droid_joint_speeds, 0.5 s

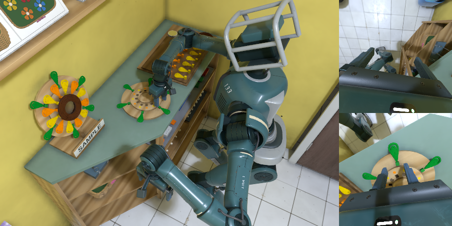R joints 84 18 -79 102 -94 99 -71, 405 -10 855, 0 1 -100, 44 90 1, 45. L joints 146 96 -122 117 -83 113 -90, 309 445 935, 0 -1 -100, 91 -40 0, 110. Torso joints 263. Base. Camera 192 827 1840, 12 -61 -78, -97 -23 3

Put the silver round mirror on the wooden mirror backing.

[-0.03, 0.66, 0.10, 0.27, 0.05, 0.04, 0.05, 0.35, 0.00, 0.00, 0.00, 0.00, 0.00, 0.00, 0.00, 0.00, 0.000, 0.000, 0.000, 0.000]
